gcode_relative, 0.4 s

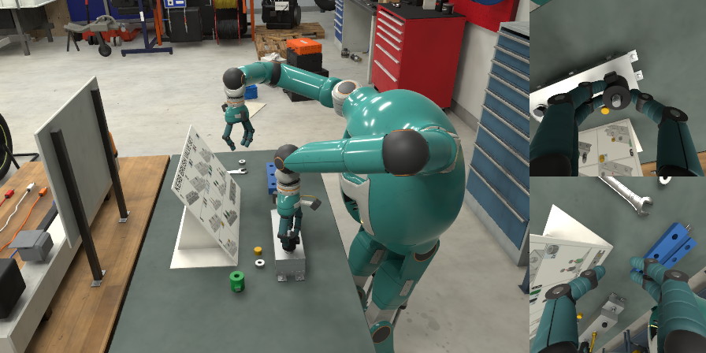R 419 -297 177, 0 1 -100, -93 -37 0, 34, tips 0 -26 145, 12 25 147, -12 25 147. L 417 179 109, 1 0 -100, 65 76 0, 30, tips 0 24 145, 12 -23 146, -12 -23 146. Base. Camera 755 1065 830, -26 -83 -49, -95 32 -4

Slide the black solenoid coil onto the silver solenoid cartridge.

T1 G91 G1 X0.0 Y0.0 Z0.0 A0.0 B0.0 C0.0 S33.5
T2 G91 G1 X0.0 Y0.0 Z-0.6 A0.0 B0.0 C0.0 S38.0
T2 M100 (thumb) 0.0 14.8 3.5
T2 M100 (index) 0.0 -13.0 2.3
T2 M100 (middle) 0.0 -13.6 2.4
